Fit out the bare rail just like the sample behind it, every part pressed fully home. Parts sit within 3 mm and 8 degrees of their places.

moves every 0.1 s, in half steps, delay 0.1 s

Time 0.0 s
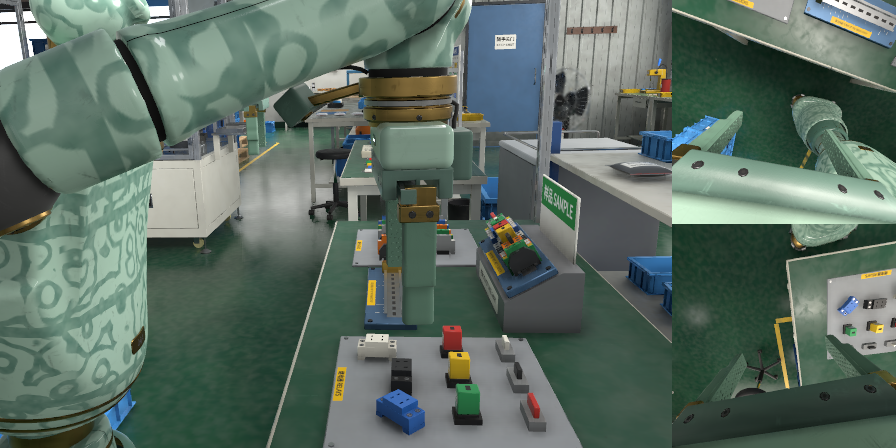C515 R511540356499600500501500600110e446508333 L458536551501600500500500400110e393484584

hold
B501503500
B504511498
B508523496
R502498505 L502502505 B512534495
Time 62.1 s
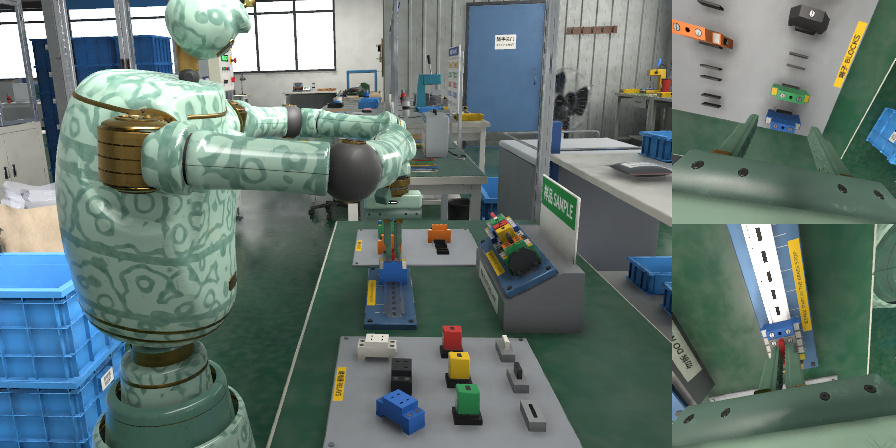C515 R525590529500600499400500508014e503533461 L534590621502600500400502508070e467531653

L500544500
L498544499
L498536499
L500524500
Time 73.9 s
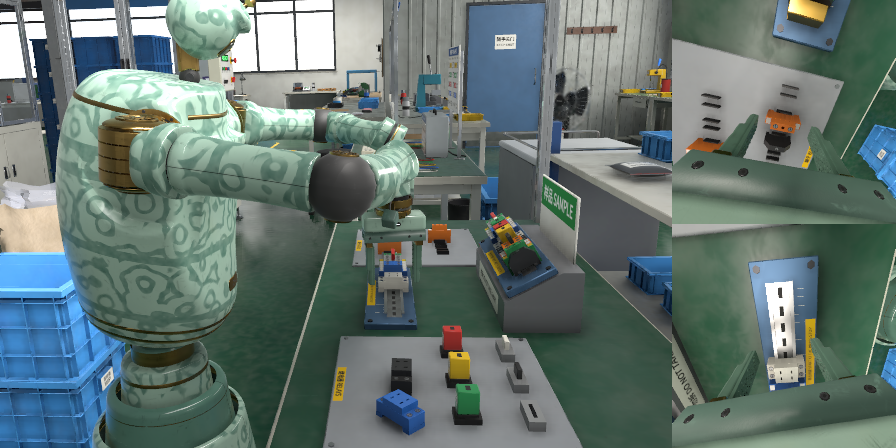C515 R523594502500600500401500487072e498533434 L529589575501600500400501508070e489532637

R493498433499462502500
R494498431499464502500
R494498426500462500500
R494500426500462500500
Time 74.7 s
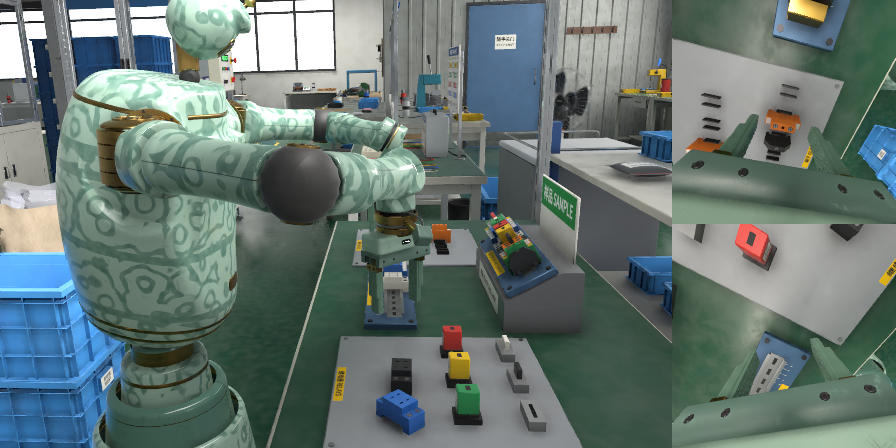C515 R521594472499600500422499437072e485528411 L529589575501600500400501508070e489532637

R494498426500462500500
R493500428500462500500
R493500428500462500500
R494498426498462499500
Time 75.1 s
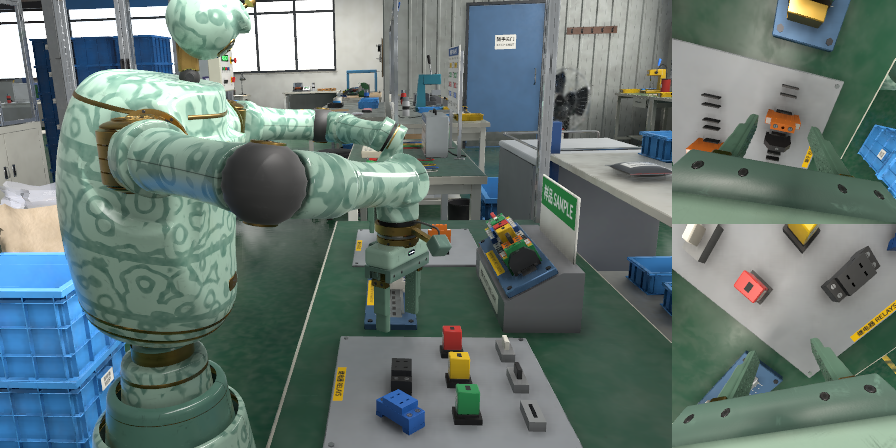C515 R520594457500600500443500418072e476525401 L529589575501600500400501508070e489532637

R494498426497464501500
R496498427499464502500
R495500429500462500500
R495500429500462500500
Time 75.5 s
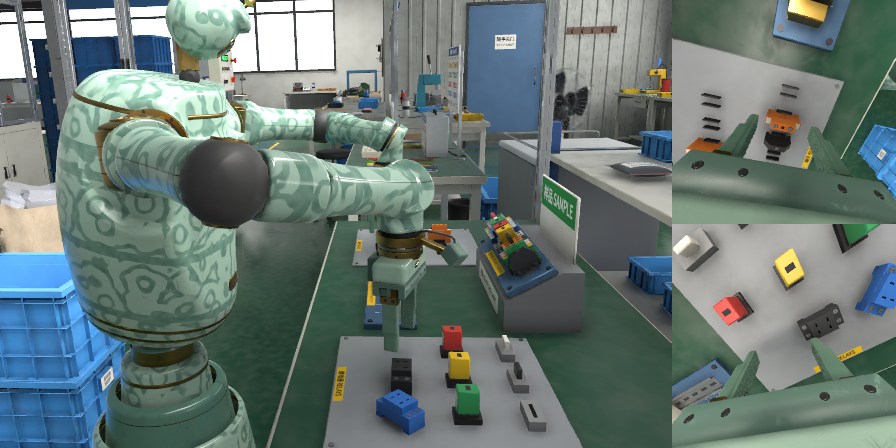C515 R519594442499600500466500406072e467524395 L529589575501600500400501508070e489532637

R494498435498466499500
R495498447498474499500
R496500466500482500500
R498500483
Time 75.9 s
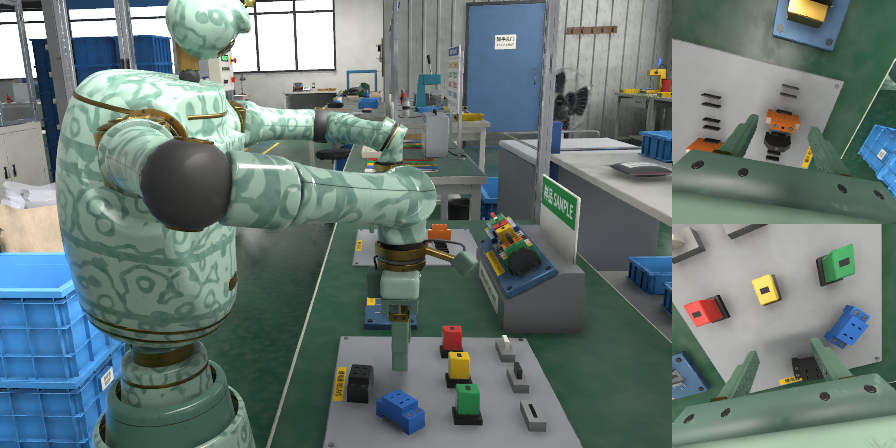C515 R518594431499600500486500401072e460523391 L529588575501600500400501508070e489532637

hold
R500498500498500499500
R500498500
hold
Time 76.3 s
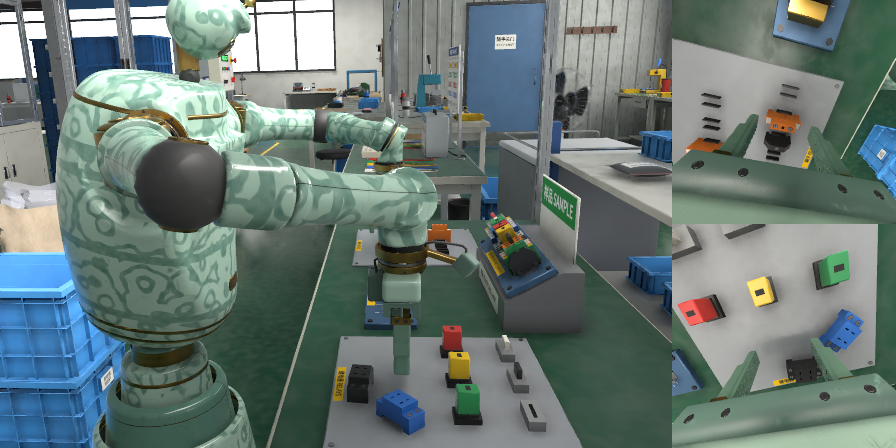C515 R518594430499600500487500401072e460523391 L529589575501600500400501508070e489532637

hold
R480494496500502500500
R457492491500506500500e465492485
R434498483500510500500
R425512480500510500500
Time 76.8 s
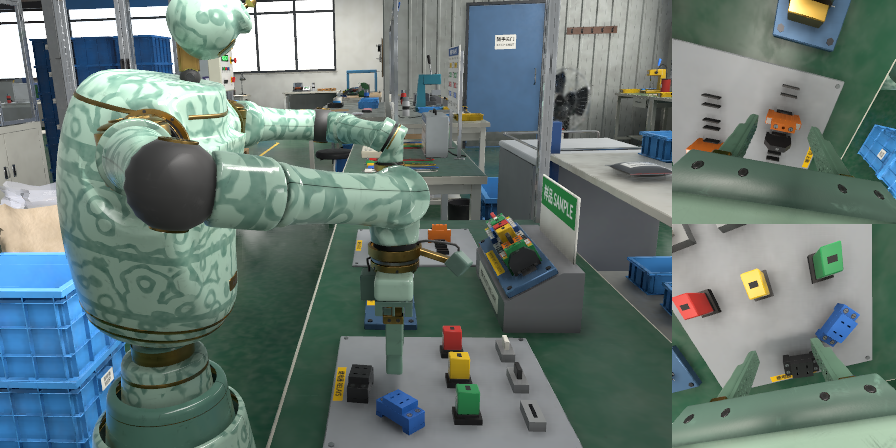C515 R511593429500600500483500401072e453522388 L529588575502600500400502508070e489532637

R444538486
R477552497
R497542501
R500524500500502500500
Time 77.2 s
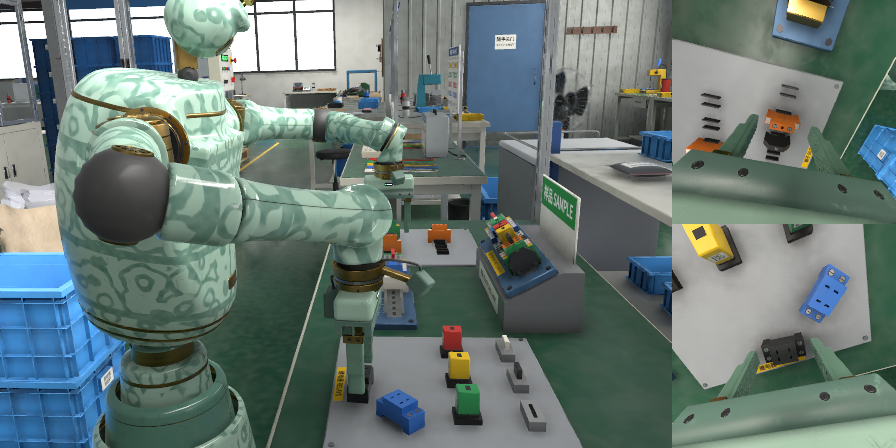C515 R504601427499600500481499402072e448525387 L529589575501600500400501508070e489532637

hold
R498502499500500500500
hold
R500500500500500500475
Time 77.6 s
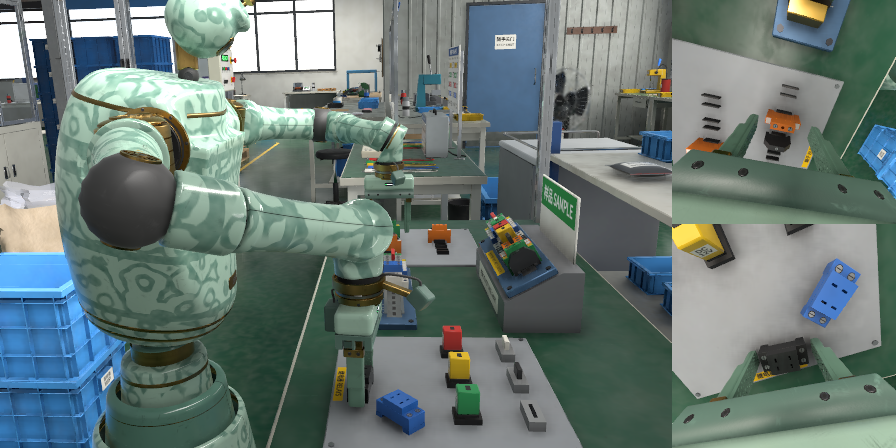C515 R504603427499600500480499402072e448526387 L529589575501600500400501508070e489532637

hold
hold
hold
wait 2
R499480506
